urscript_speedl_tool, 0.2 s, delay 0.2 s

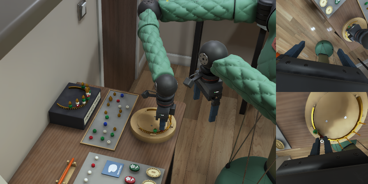R 131 1076 1154, 0 100 0, 22 0 97, 14. L 247 827 984, 0 100 0, -31 0 95, 110. Base. Camera 1948, 2 62 79, 100 -3 0

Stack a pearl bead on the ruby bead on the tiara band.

speedl(in_tool([0.000, 0.001, 0.003, 0.00, 0.00, 0.00]), a=5) # right
rq_move(187) # right
speedl(in_tool([0.000, 0.000, 0.000, 0.00, 0.00, 0.00]), a=5) # left
rq_move(0) # left
set_base([0.000, 0.000, 0.00])
